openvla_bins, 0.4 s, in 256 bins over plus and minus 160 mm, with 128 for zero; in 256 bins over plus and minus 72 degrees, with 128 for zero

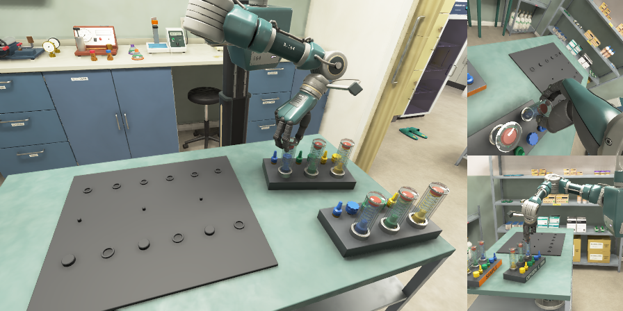R 157 -33 686, -4 82 57, -83 29 -48, 28, tips 15 25 124, 24 68 126, 6 67 125, -10 43 56, -22 42 51. Base. Camera 501, 4 -82 -57

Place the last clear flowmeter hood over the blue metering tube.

128 128 128 127 149 142 35 128 128 128 128 128 128 128 128 128 128 128 128 128 128 128 128 128 128
